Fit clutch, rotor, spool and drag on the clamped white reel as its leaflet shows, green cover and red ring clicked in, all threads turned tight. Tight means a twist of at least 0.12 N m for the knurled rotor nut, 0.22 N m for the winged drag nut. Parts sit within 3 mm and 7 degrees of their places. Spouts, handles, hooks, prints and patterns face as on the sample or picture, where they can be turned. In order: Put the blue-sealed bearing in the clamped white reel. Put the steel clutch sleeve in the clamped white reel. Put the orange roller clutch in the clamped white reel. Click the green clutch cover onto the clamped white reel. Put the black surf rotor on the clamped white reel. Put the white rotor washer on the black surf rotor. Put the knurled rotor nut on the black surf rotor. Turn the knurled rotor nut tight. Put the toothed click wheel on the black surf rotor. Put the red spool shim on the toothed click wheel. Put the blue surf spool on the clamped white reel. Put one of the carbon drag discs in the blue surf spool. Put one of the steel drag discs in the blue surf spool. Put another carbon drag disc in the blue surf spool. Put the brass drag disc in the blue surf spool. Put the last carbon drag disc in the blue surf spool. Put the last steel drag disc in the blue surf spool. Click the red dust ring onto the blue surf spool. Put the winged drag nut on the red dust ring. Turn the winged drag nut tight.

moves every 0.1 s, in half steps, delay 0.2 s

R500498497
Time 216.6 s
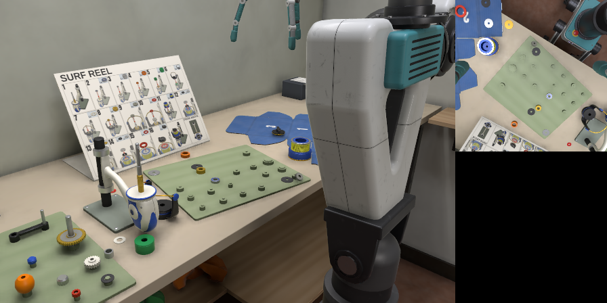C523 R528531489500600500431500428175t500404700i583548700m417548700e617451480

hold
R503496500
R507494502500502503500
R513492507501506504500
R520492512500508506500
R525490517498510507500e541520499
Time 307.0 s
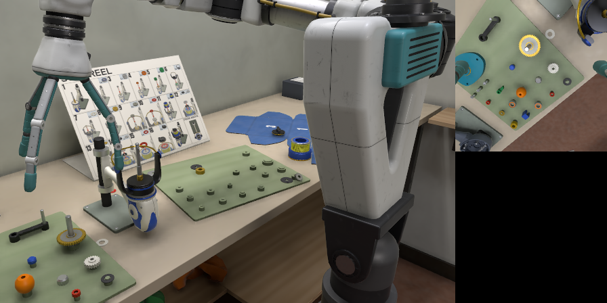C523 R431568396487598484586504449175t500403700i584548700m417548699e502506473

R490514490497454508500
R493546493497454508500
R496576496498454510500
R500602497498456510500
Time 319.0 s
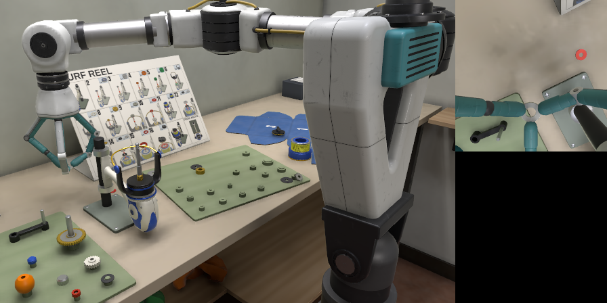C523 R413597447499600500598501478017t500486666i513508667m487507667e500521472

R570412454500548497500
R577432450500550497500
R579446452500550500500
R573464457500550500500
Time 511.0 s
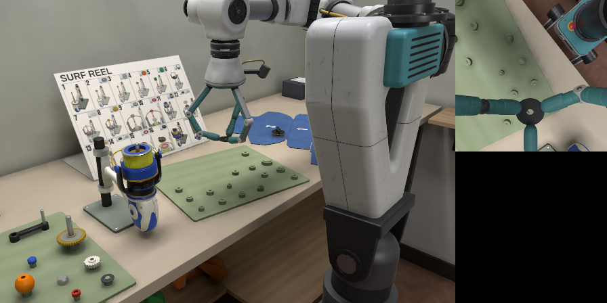C523 R497584451501600500460501408025t500481666i517509667m483509667e558516518

R390460415501488501500e384470434
R388460416499488501500e392474429
R391460416499488501500
R398464421500486503500
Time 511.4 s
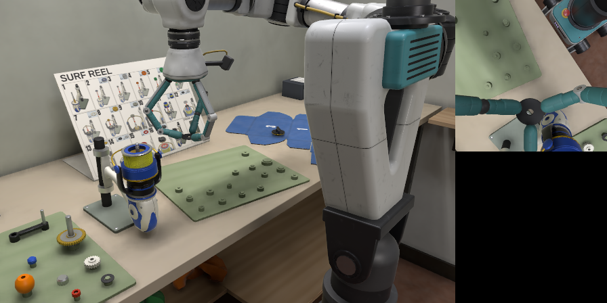C523 R479578438501600501466501406025t500481666i517509667m483509667e535511508

R409472429500486503500
R434490449
R462508470500494503500
R485512487
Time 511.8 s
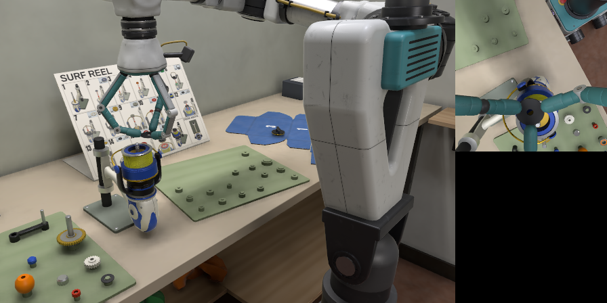C523 R461572425501600501474501404025t500481666i517509667m483509667e518507494

R494508494
hold
R500500497
Ri495496497m504497498
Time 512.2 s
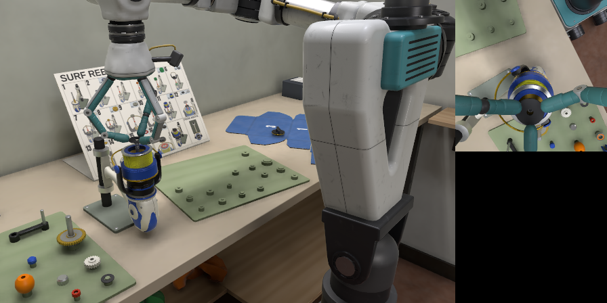C523 R458574423500600501475501403025t500481666i517509667m483509667e515507491

hold
R500502497
R499508496
R499514496
R499518496
R500514497
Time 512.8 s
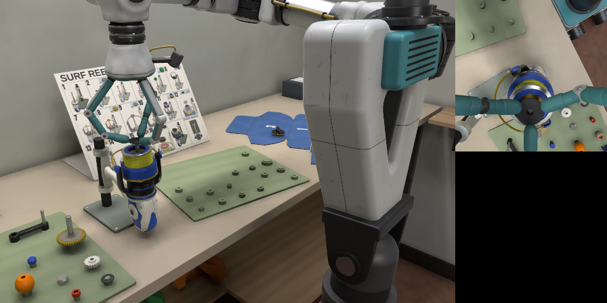C523 R458574423500600501475500403025t500481666i517509667m483509667e514508491

hold
hold
hold
Rt500503499i496497498m503497499
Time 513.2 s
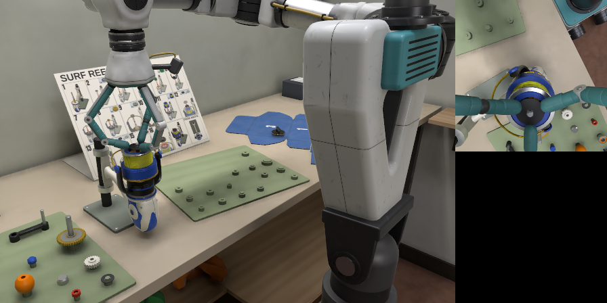C523 R458577423500600501475501403025t500481666i517509667m483509667e514509491

Rt500501499i498499499m501499499
Rt500499500i501500500m499500500
Ri501501500m499501500
Rt500498500i502501500m498502500
Rt500497500i503502500m497503500
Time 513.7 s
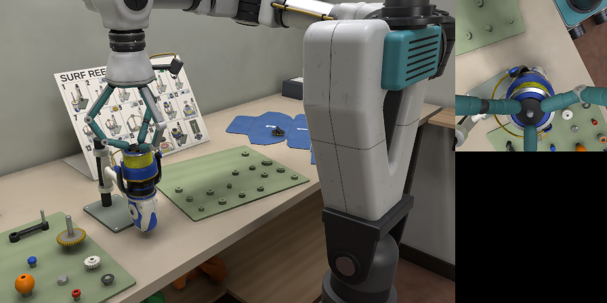C523 R458577423500600501475500403026t500481666i517509667m483509667e514509491

Rt500497501i502502500
Rt500498501
hold
Rt500499500
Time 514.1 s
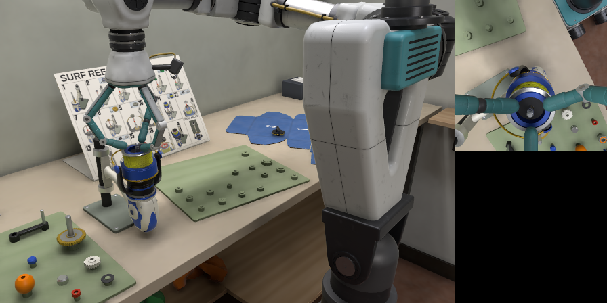C523 R458577423500600501475500403033t500478667i520511667m480512667e514509491

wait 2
R500476497
R507456502
R532458522501502499500
R563480548501504499500
R589506569500506500500
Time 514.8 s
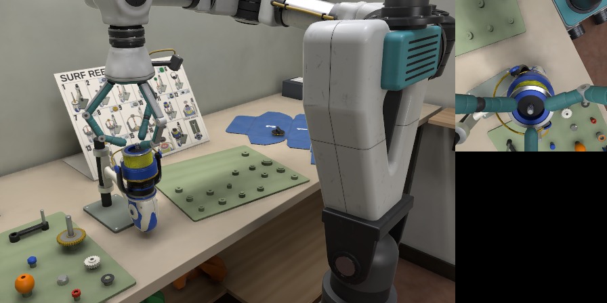C523 R458574423499600501475500403034t500476667i520511667m480512667e515508491

R603522581499506499500
R609530584499504499500
R609534584500504497500
R608534582501504499500
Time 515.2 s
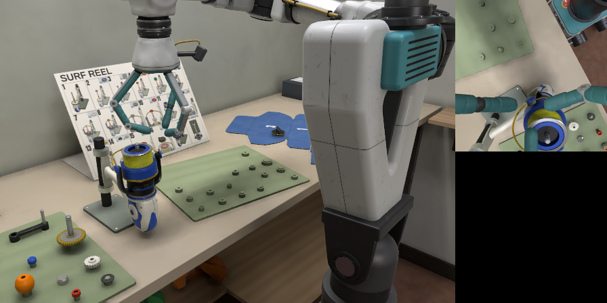C523 R470573433499600501473500404034t500476667i520511667m480512667e526508501

R609536581501504499500
R608536582501504499500
R608538582
R608538582500504497500
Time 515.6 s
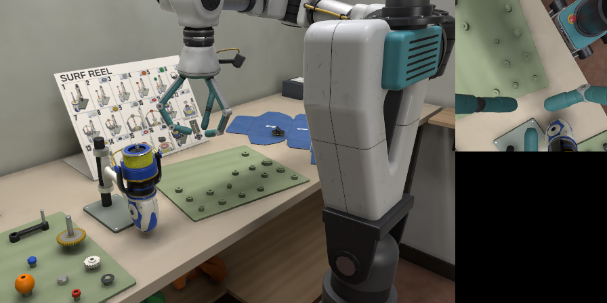C523 R489579448499600500470500404034t500476667i520511667m480512667e547513514

R608538582500504497500e666528528
R608538582501506499500e674522516
R609538581501506499500
R608538582501506499500
